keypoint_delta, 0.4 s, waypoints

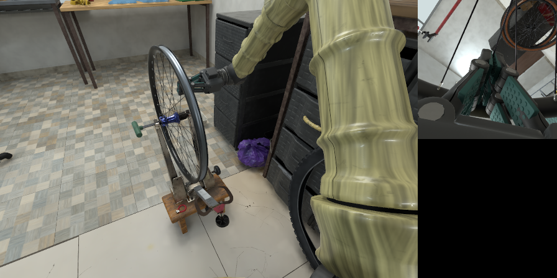R -96 313 663, -89 4 -45, 42 45 -79, 1. Base. Head -25 40. Camera 1032, 0 64 77, 100 0 0

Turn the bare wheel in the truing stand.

R503503496501501497497498505 B500500500 E499500
